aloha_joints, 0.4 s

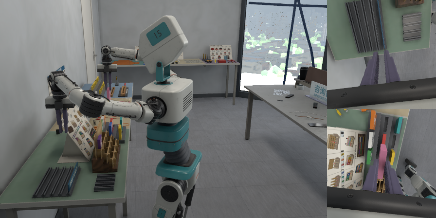R joints 125 27 -119 55 -58 98 -92, 570 -268 371, 1 0 -100, -91 -42 -1, 15. L joints 127 61 -111 93 108 -101 -35, 451 370 322, 1 -1 -100, -91 -42 -1, 14. Torso joints 393. Base. Camera -471 1466 864, 33 -89 -31, -94 -34 0
[2.225, 1.064, -1.930, 1.617, 1.889, -1.767, -0.610, 0.11, 2.185, 0.465, -2.085, 0.960, -1.021, 1.712, -1.609, 0.12, 0.393, 0.000, 0.000, 0.000]

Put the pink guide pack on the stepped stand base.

[2.224, 1.066, -1.931, 1.620, 1.888, -1.765, -0.609, 0.11, 2.261, 0.385, -2.037, 1.127, -0.939, 1.687, -1.371, 0.00, 0.394, 0.000, 0.000, 0.000]
